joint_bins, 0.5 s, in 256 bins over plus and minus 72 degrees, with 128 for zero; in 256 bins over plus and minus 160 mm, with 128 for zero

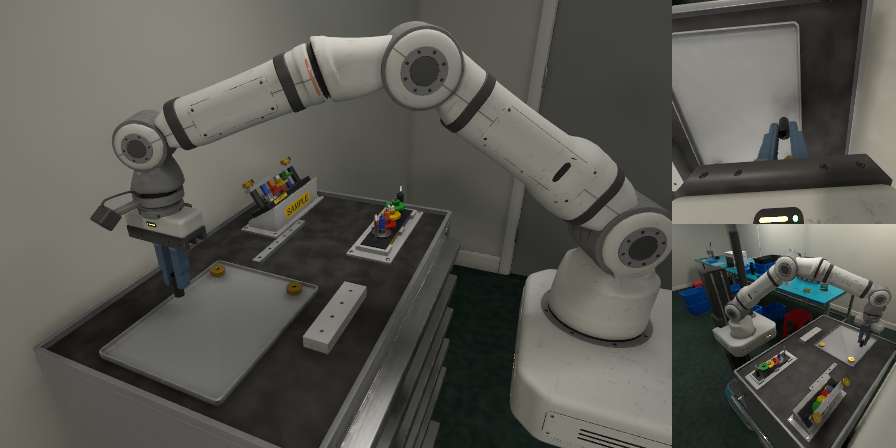R joints -24 47 62 0 70 -64, 684 278 60, 0 0 -100, 100 -3 0, 15. Torso joints 517. Base. Camera 207 726 457, 36 -81 -46, -92 -40 -2

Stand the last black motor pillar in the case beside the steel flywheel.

137 101 169 128 114 120 0 128 128 128 128
